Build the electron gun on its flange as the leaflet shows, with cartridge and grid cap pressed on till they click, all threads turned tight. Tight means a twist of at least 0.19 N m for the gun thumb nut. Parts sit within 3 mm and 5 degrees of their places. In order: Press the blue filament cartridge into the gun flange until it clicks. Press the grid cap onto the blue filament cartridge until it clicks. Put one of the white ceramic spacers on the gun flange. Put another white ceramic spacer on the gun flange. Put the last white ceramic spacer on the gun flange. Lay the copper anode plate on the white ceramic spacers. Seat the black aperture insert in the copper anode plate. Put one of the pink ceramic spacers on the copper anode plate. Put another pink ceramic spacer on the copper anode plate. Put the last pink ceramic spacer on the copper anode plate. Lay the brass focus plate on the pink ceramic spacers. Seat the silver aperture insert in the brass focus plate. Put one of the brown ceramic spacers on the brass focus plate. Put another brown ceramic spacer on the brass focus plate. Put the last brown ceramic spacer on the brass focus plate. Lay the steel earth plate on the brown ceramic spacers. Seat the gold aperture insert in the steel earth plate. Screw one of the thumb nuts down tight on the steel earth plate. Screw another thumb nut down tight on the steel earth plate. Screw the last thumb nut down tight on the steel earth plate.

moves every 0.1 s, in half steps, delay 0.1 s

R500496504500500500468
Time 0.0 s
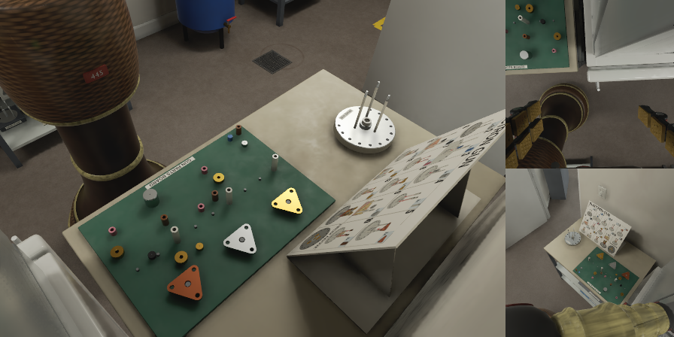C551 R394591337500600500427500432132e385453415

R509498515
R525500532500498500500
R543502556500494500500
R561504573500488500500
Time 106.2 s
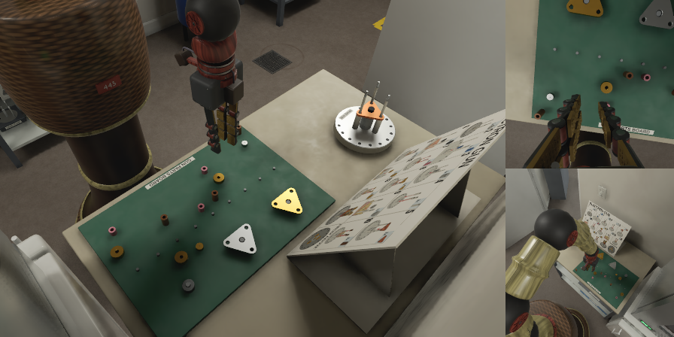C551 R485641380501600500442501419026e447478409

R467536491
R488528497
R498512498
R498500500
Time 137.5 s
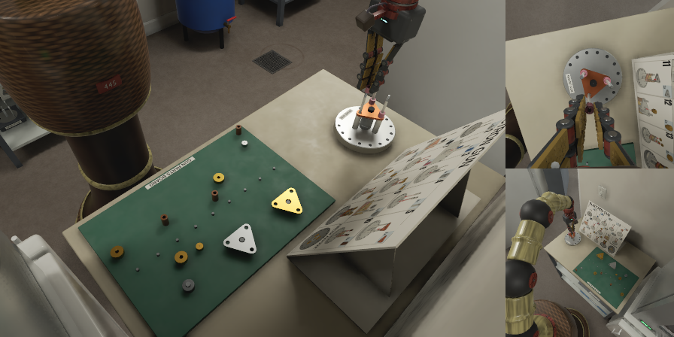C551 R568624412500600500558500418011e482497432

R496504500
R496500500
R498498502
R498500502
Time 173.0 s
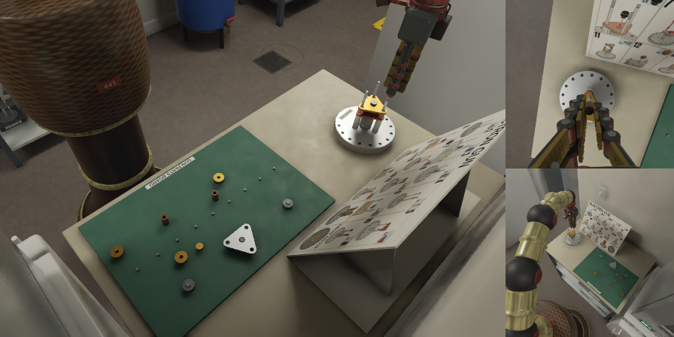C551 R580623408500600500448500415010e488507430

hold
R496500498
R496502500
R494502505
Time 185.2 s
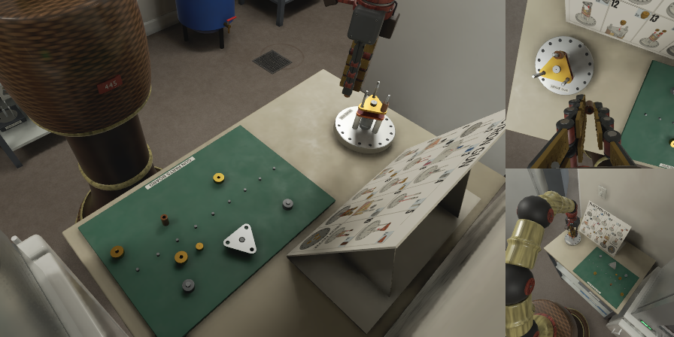C551 R560620409499600500455500411011e476490431

R571472550500500498500
R560478543
R545494532
R528514520
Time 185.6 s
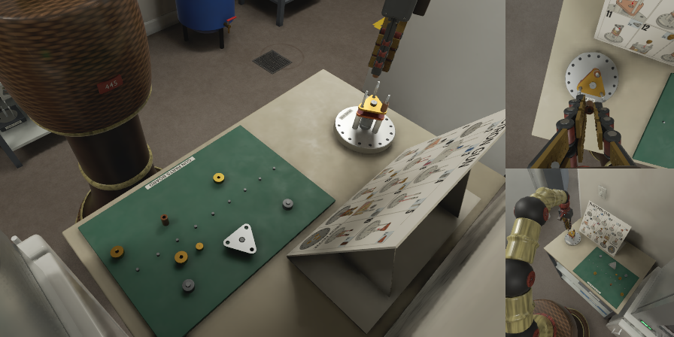C551 R574617419499600500455499411011e483496436

R513524509
R502522504
R496510500
hold
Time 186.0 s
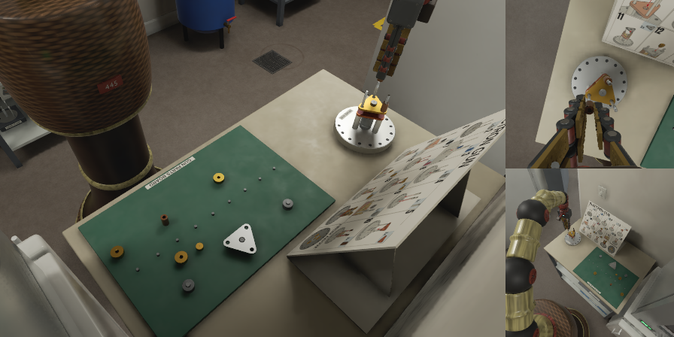C551 R576622420500600500455500411011e485500437

hold
hold
R498500500
R498502500
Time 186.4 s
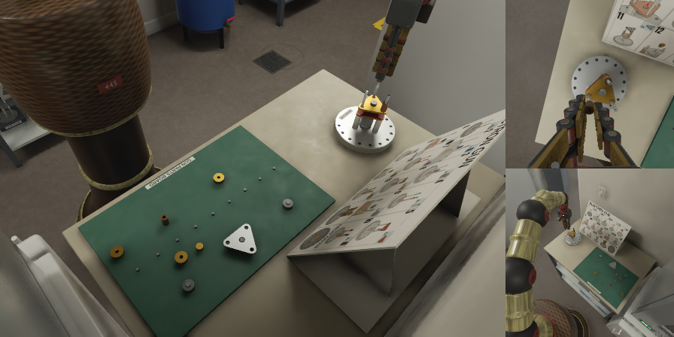C551 R576622420500600500455500411011e485500437

R496504500
R496504500
R496506500
R496508500
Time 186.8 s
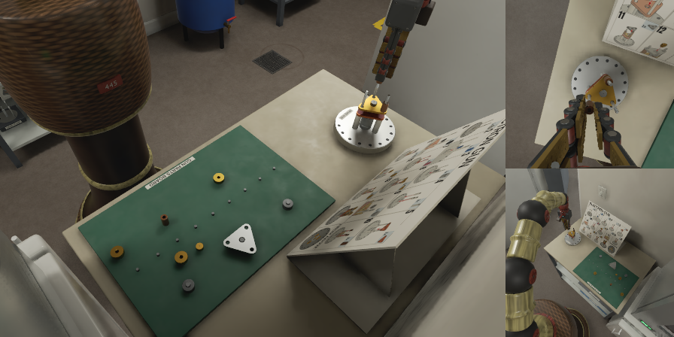C551 R576624420500600500455500411011e486501436

hold
hold
hold
R496512500
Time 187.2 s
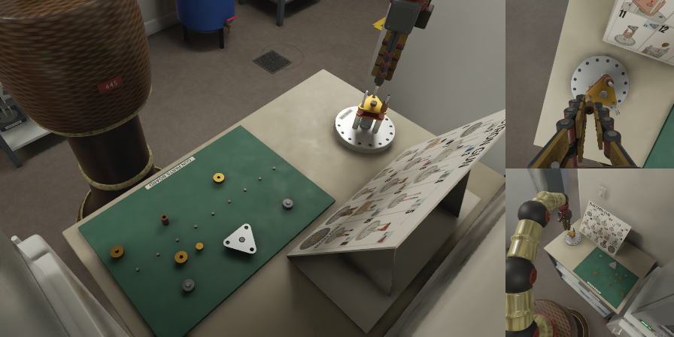C551 R576625420500600500455500411011e486501436

R496528500
R496536500
R498532500
R496524500
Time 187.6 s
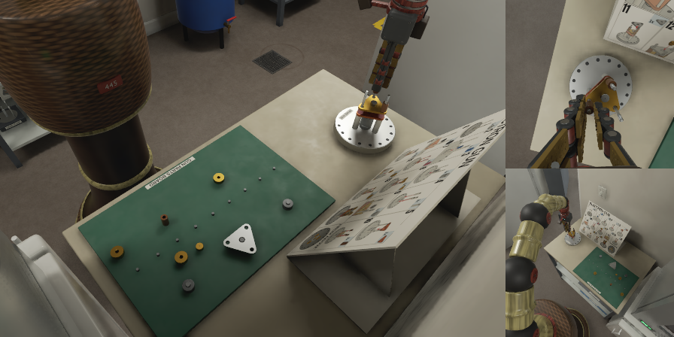C551 R576632420499600500455500411011e487506436

R496514498
hold
hold
R496496500
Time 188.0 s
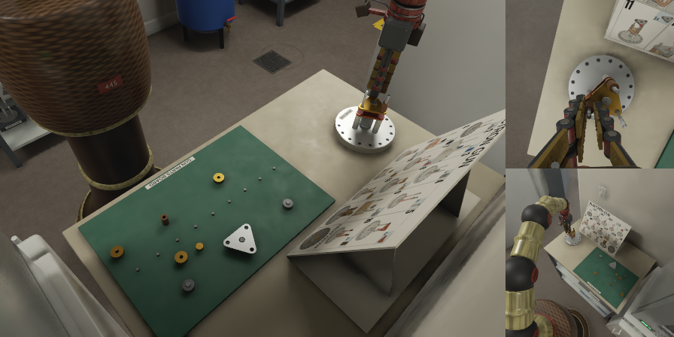C551 R576634420500600500455500411011e488507436

hold
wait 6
R496496500500500500510
R496496500500500500509
hold
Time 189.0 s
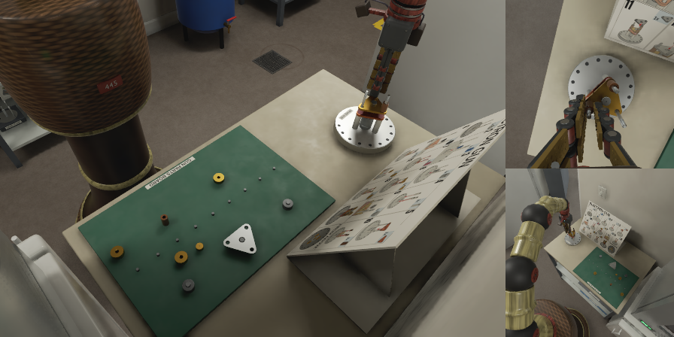C551 R576634420500600500455500411011e488507436

hold
hold
hold
hold
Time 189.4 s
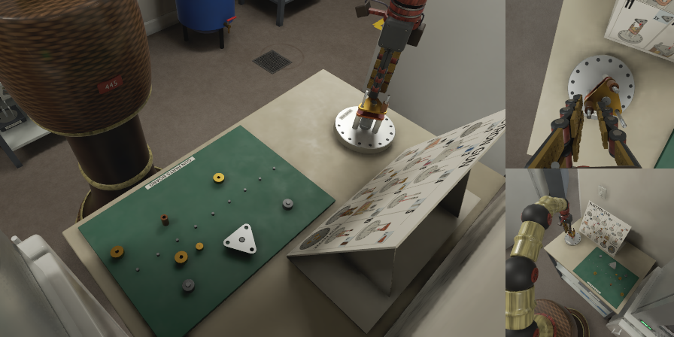C551 R576634420500600500455500411020e488507436

hold
R496478500
R496458498500500500506
R494436497
R483432493
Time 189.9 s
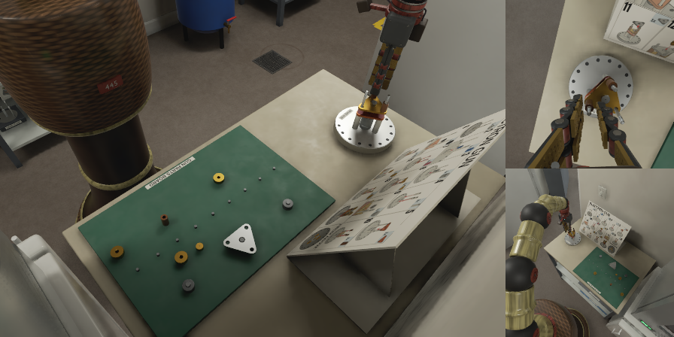C551 R576630420500600500455500411020e487505436

R462444477
R438468461500502500500
R421492451
R413506446500504502500
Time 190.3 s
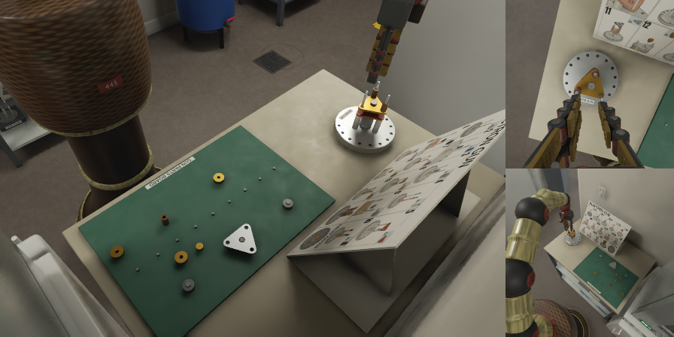C551 R567620414501600500454500411026e478491433

R411514444500504502500
R413512446500504500500
R411512446500504500500
R409512446500504502500
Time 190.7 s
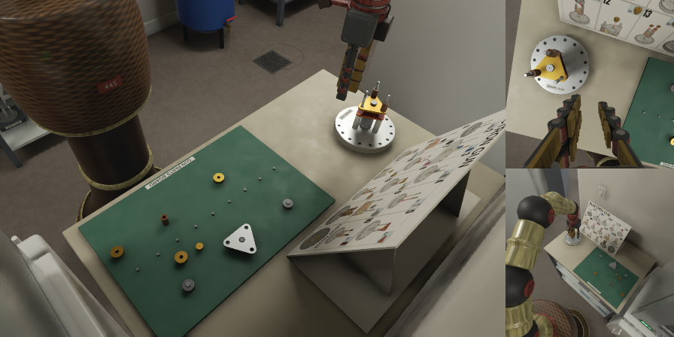C551 R548623402501600500452501412026e469484426

R409512444500504502500
R411512444498504502500
R411514444498504502500
R413514446500504500500
